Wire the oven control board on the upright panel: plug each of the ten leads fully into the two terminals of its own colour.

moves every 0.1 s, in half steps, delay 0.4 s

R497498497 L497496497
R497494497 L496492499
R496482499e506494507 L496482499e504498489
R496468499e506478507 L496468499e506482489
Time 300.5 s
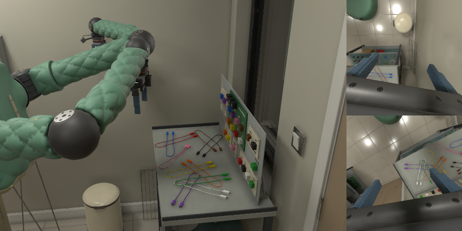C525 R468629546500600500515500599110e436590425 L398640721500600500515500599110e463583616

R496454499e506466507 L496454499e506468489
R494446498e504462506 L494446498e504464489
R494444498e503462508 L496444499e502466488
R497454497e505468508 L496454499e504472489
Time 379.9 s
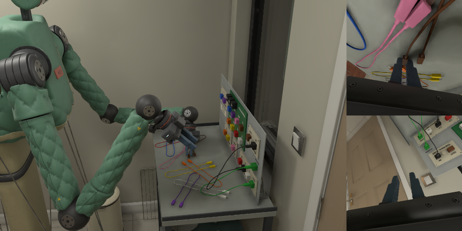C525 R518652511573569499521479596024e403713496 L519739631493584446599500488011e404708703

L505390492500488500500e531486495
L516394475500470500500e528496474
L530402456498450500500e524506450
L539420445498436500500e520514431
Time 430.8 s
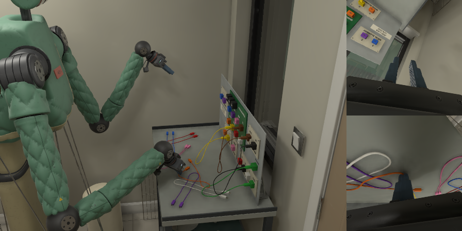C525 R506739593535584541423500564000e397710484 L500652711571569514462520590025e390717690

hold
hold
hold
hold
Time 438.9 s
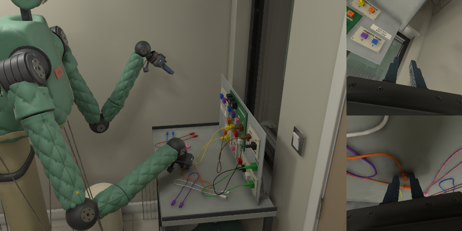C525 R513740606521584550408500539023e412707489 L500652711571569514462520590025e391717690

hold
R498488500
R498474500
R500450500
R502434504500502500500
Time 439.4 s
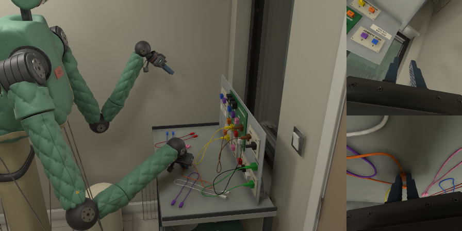C525 R513740606521584550408500539011e412707489 L500652711571569514462520590025e391717690

R514426527500516500500
R527428555500532500500
R541450582500544500500
R548474595500552500500
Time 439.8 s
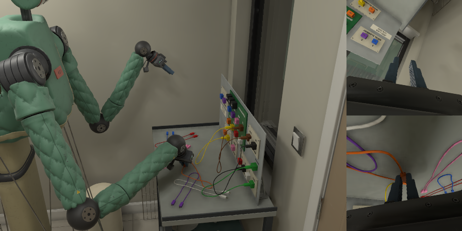C525 R513736606521584550408500539011e414707489 L500652711571569514462520590025e391717690

R551482603500558498500
R551484601498558498500
R550484601498558500500
R550484597500558498500
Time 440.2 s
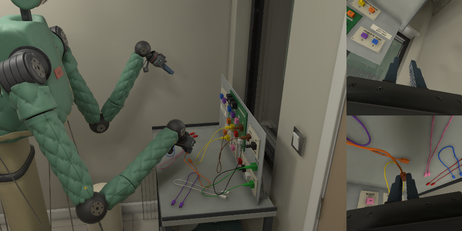C525 R517722614529584546415500553011e420709502 L500652711571569514462520590025e391717690

R552488593500558498500
R554492591500554498500
R568504574500542498500
R580518553500530500500
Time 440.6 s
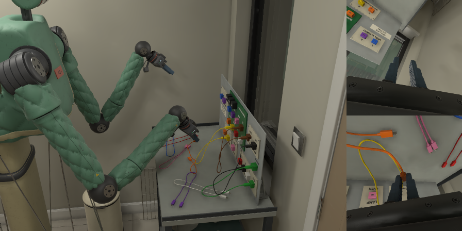C525 R530718639546584528449500586011e424712535 L500652712571569514462520590025e391717690

R580522527
R570518508500504498500
R548512498
R528502496
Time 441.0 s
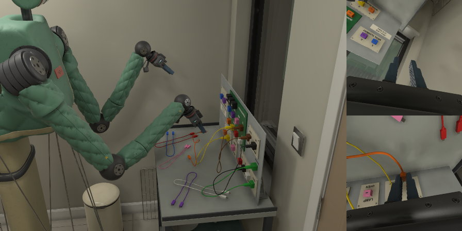C525 R541717656554584510481500598011e430706564 L500652712571569514462520590025e391717690

R512498497
hold
hold
hold
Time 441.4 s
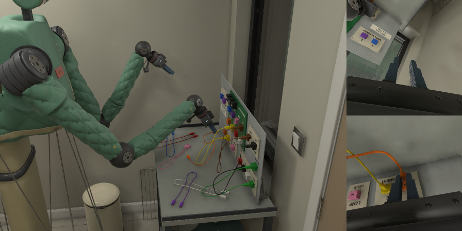C525 R558722662555584504492500600011e438698573 L500652712571569514462520590025e391717690

hold
hold
hold
R498496496
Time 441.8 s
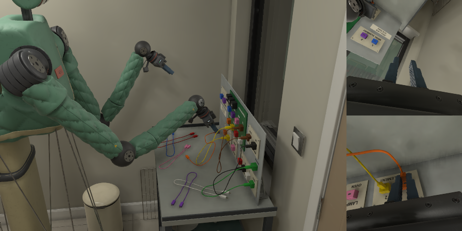C525 R560722662555584505491500600011e439697573 L499652712571569514462520590025e391717690

hold
hold
hold
hold
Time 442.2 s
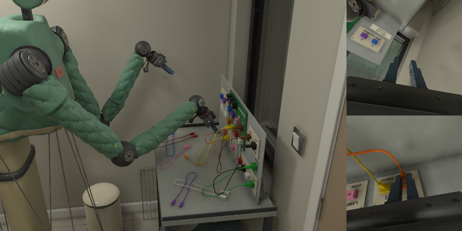C525 R560722662555584505491500600011e439697573 L500652712571569514462520590025e391717690

hold
hold
hold
hold
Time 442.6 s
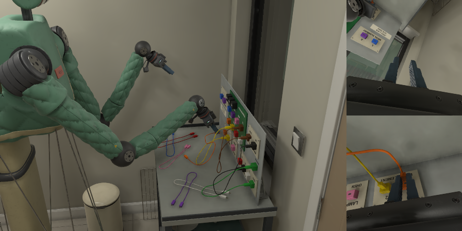C525 R560722662555584505491500600011e439697573 L500652712571569514462520590025e391717690

R500494498
R504494498500498502500
R506494499
R508494499
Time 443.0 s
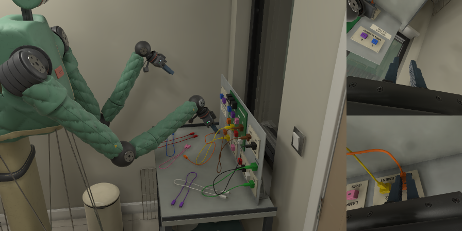C525 R560722662555584505491500600011e439697573 L500652712571569514462520590025e391717690

R510498499
R510500497500500498500
R508500497
R510496499502500498500
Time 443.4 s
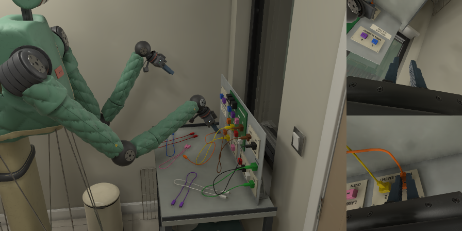C525 R561722662554584505490500600011e440696574 L500652712571569514462520590025e391717690

R516496499502500496500
R522496502
R526496502
R528496502
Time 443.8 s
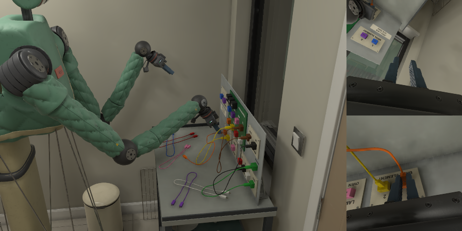C525 R563722662554584505490500600011e441695574 L499652712571569514462520590025e391717690

R528496502
hold
R512496501
R502496500501500494500
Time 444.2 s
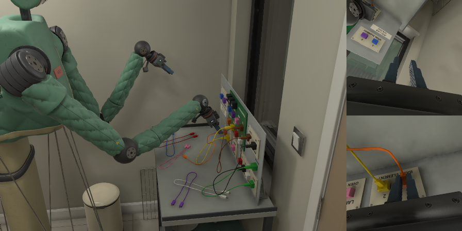C525 R565722662553585505491500600011e443694575 L499651712571569514462520590025e391717690

R498496500500500496500
R494496499
R494496499502498500500
hold
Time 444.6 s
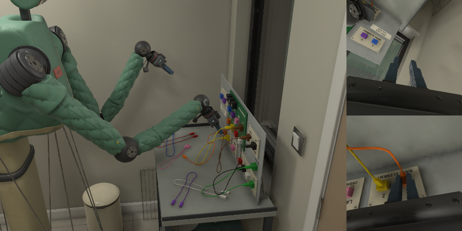C525 R566722662553585505491500600011e443693575 L500652712571569514462520590025e391717690

hold
hold
hold
R496496498500500500500
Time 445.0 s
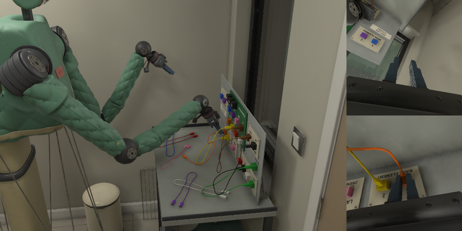C525 R566722662554584504491500600011e442694575 L500652712571569514462520590025e391717690

hold
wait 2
R496496498500500500512
hold
hold
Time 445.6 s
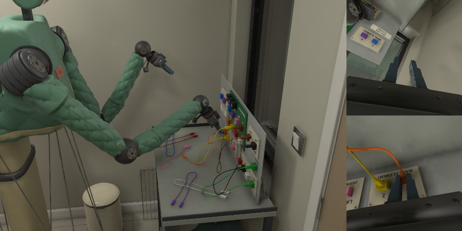C525 R566722662554584505491500600011e442695575 L500652712571569514462520590025e391717690

hold
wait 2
R494494497
R484490499
R468484497
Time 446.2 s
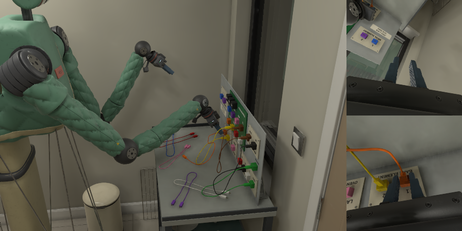C525 R565722662554584505491500600023e442695574 L499652712571569514462520590025e391717690

R446474493500496500500
R429468486500488500500
R412468476500470500500
R406474470502452500500
R417486465502440502500e484530402
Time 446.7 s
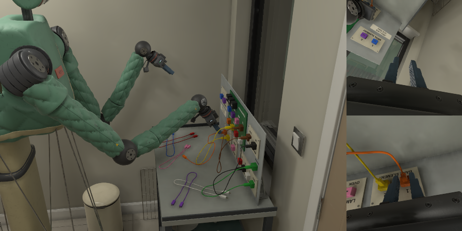C525 R562721662554584505491500600023e440696574 L500652712571569514462520590025e391717690

R431494464500434502500
R435500462500430500500
R435500464500430500500
R435498462500428500500
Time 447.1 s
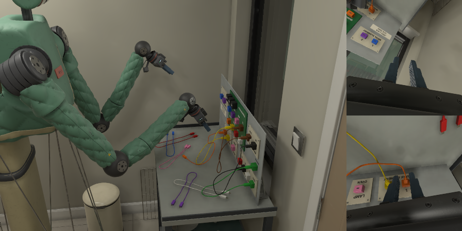C525 R547715658553584513475500597023e431706562 L499652712571569514462520590025e391717690

R437498460502428502500
R441500459502428502500
R453498460502430500500
R463498459502430500500
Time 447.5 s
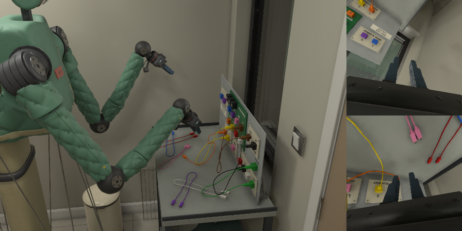C525 R530715650538584539428500569023e430709539 L500652711571569514462520590025e391717690

R469498459500430502500
R475500460500430502500e545462468
R484504456500430500500e544462478
R488516459502432500500e543464488
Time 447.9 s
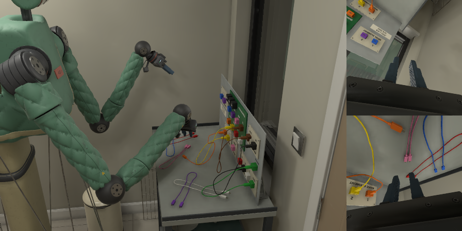C525 R518715642513584553403500524023e434705520 L499652712571569514462520590025e391717690

R495530461502440502500e541468495
R508548475500460502500e529482511
R515554485500478500500
R510542495500490500500
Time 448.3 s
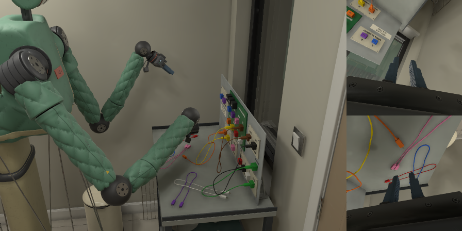C525 R512716634485584552404500472023e442698510 L500652712571569514462520590025e390717690

R504524498
R500508498
hold
hold
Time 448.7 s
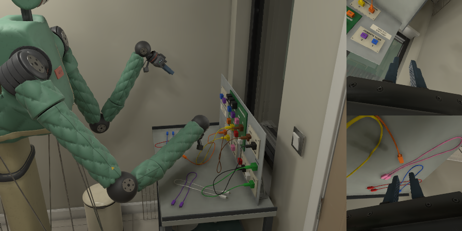C525 R514726628468583545418499443023e447694510 L500652712571569514462520590025e391717690

R498498498
hold
hold
R498498500
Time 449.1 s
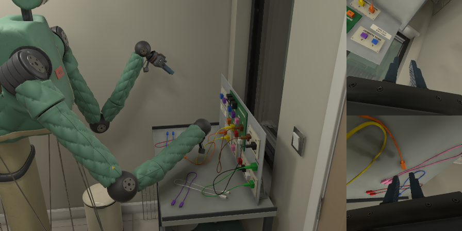C525 R515729628468584544419499442023e447694511 L499652712571569514462520590025e391717690

hold
R496496500
hold
hold
R498502500
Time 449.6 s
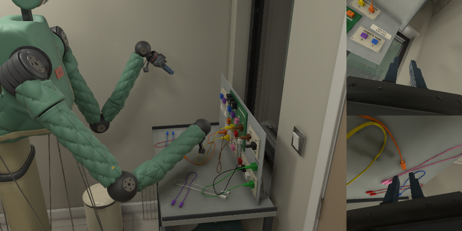C525 R515730628468584544419499442023e447694511 L500652712571569514462520590025e391717690

R496508502500502498500
R494518503
R492528503500504500500
R494532505
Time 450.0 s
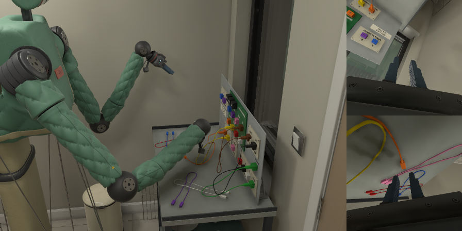C525 R514730628468584544419499442023e447694511 L500652712571569514462520590025e391717690

R494530503500502498500
R496522500
R498514498
hold
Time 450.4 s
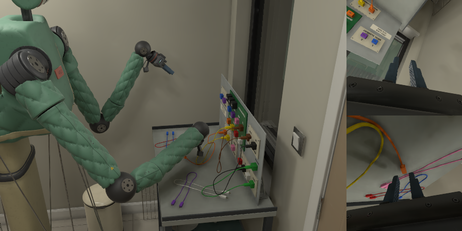C525 R513735630469584545417499444023e445696512 L500652712571569514462520590025e391717690

hold
R498496498
hold
R498496498500500500477
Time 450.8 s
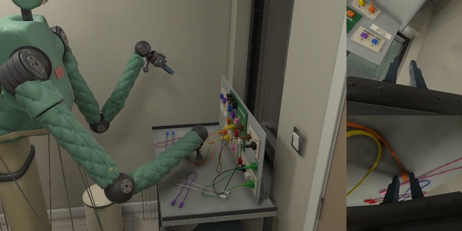C525 R513740630470584545417500444023e444697512 L500652712571569514462520590025e391717690

hold
hold
hold
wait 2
R503496488
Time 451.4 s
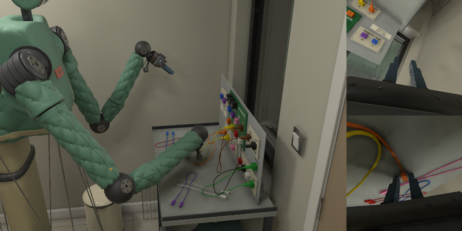C525 R513740630470584545417500444011e444697512 L500652712571569514462520590025e391717690

R510492479
R517472469
R519448468
R514416479
R505394494500506500500
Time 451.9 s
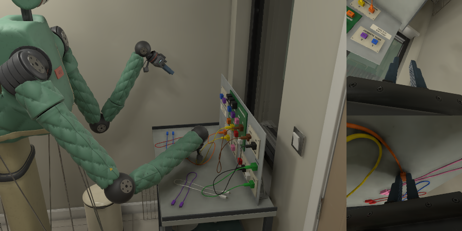C525 R514739629470584545417500444011e444697512 L500652712571569514462520590025e391717690

R509388511500526500500
R518404522500548500500
R526430528500562500500
R531454531502570500500
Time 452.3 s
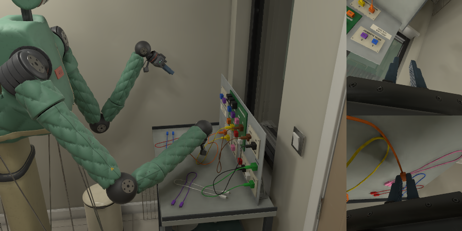C525 R517726624470584545417500445011e447694508 L500652711571569514462520590025e391717690

R531468531502572500500e477526538
R532470529500572500500e478526546
R532472527500574500500e484524551
R532472527500574498500e487522559
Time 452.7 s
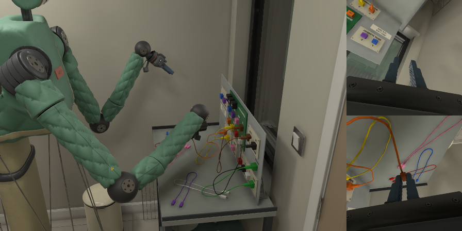C525 R521709628486584552404500473011e448693508 L499652712571569514462520590025e391717690

R530472523500574498500e488520567
R530470523500574500500e491516578
R530470523500574500500
R528472521498574500500
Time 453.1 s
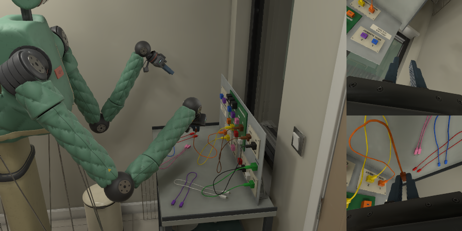C525 R529703635514584552404500527011e443698516 L500652712571569514462520590025e390717690

R528472521498574500500
R531474519498570500500
R551488518500564500500
R571502518500554498500
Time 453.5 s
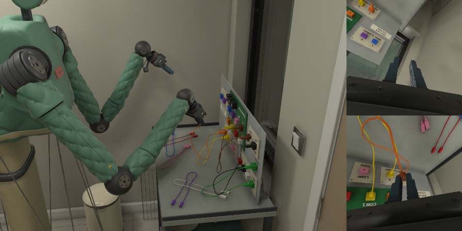C525 R537697640542584534437500578011e440702531 L500652712571569514462520590025e390717690

R577514513498532500500
R574520506
R554512501
R532502499
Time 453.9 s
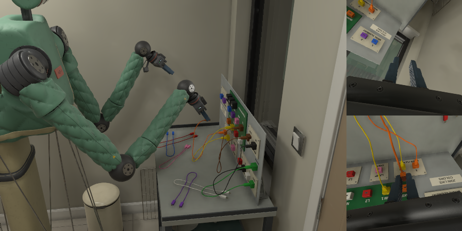C525 R546693645553584510482500598011e441701551 L499652712571569514462520590025e391717690

R512498499
hold
hold
hold
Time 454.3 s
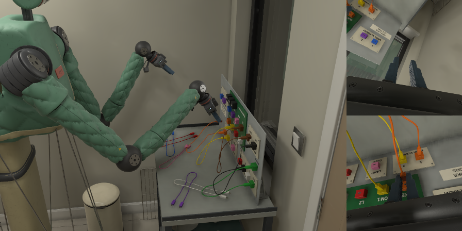C525 R561697647553584504491501600011e447695560 L500652712571569514462520590025e391717690

hold
hold
R498496496
R499496494
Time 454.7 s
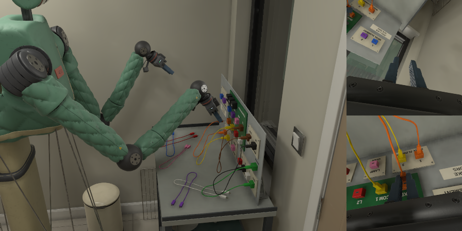C525 R561697647554584504491501600011e448694560 L499652712571569514462520590025e391717690

hold
hold
hold
hold
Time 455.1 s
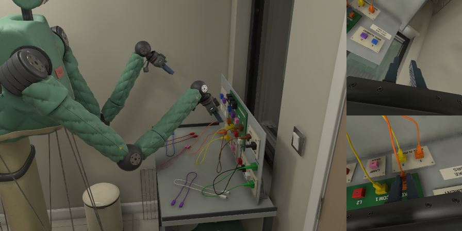C525 R562697647553584504491501600011e448694560 L500652712571569514462520590025e391717690

hold
R498496498
hold
hold
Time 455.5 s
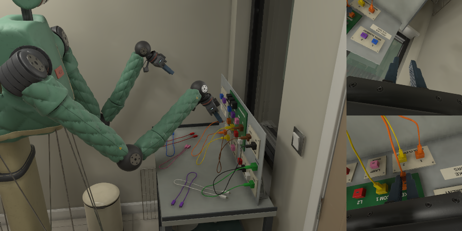C525 R562697647553584504491501600011e448694560 L500652712571569514462520590025e391717690

R502494498502500498500
R506494501
R508496499
R508496499
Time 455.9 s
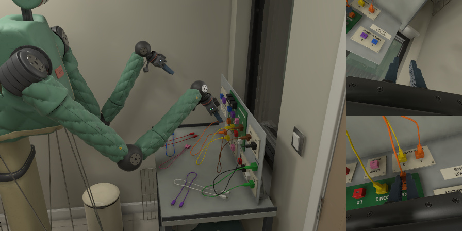C525 R562697647553584504491501600011e448694560 L500652712571569514462520590025e391717690

R508498499
R508498499
R510498499500500498500
R512496499
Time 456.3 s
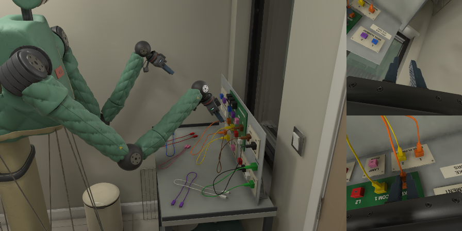C525 R563697647554584505491500600011e449694561 L500652712571569514462520590025e391717690

R520496500500500496500
R526496500503500494500
R532496501
R538496499
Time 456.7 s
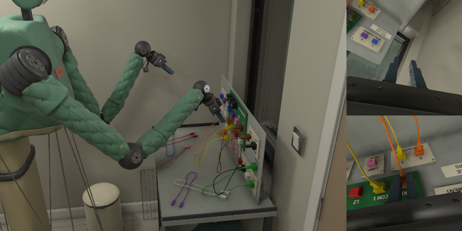C525 R565697647554584505491500600011e449693561 L499652712571569514462520590025e391717690

R538498499501500488500
R530500499
R520504498503500490500
R512502497503500492500
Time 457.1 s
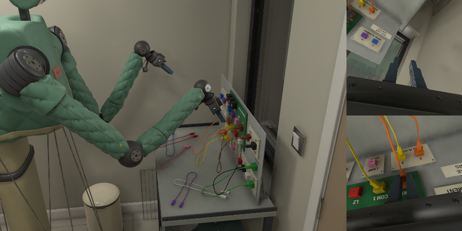C525 R565697647551586505491500600011e451691563 L499651711571569514462520590025e391717690

R506502497501500494500e505498492
R504502498500500496500
hold
hold
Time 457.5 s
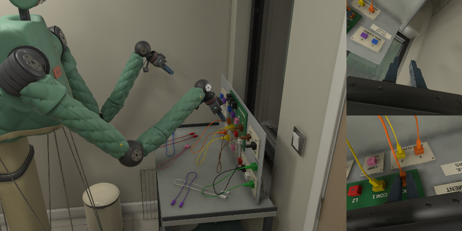C525 R566696647552585505491500600010e451691563 L500652712571569514462520590025e391717690

R504500496
hold
R504500496501500494500
R502498496502500482500
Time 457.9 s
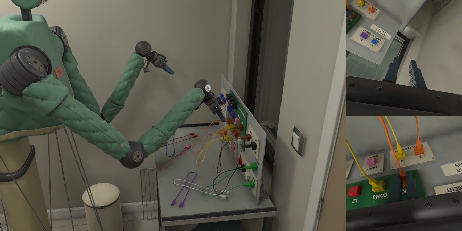C525 R566697647553585505491500600010e451691561 L500652712571569514462520590025e391717690

R498498496504500474500
R492496495504500482500
R488494495
R482498496
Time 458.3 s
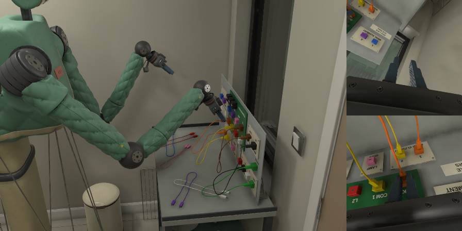C525 R566697647555583505491500600010e451692561 L500652712571569514462520590025e391717690

R474496496
R464496495
R458496494
R460498495
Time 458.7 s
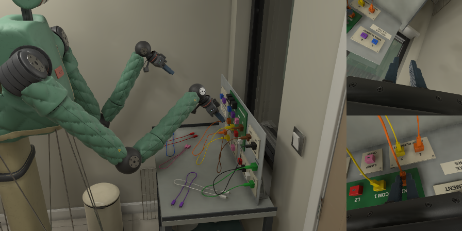C525 R565697647564577506491499600010e447696557 L500652712571569514462520590025e391717690

R470496495
R486498497
R494498499
hold
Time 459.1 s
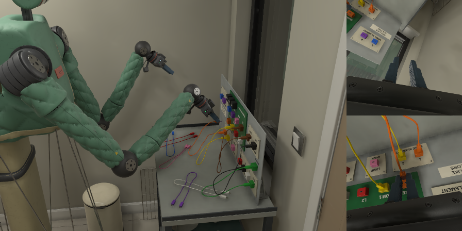C525 R557697646564577506491499600010e443699556 L499652712571569514462520590025e391717690

hold
hold
hold
R496496498
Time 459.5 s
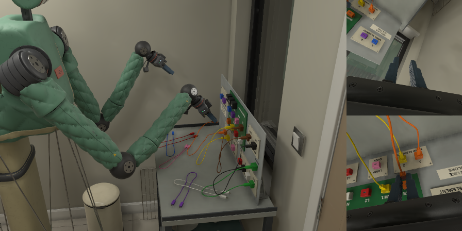C525 R555697646564577506491499600010e441700555 L500652712571569514462520590025e391717690

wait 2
R504496500500500498500
R512496503501500494500
R524496506501500494500
R532496507501500494500
